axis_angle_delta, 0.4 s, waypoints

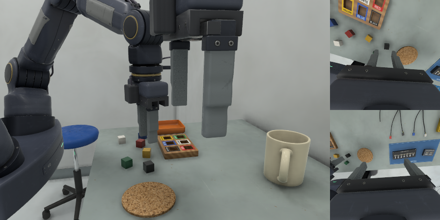R 448 -431 207, 0 0 -100, 0 -100 0, 110. L 425 -188 87, 0 0 -100, 29 -96 0, 38. Camera 369 -672 269, 19 95 -25, 98 -19 -1

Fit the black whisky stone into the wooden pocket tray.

right position: 0.0 0.0 0.0; rotation: -0.64 -0.76 0.13 0.1
left position: -0.1 -0.6 -3.4; rotation: -0.80 -0.37 -0.47 0.4
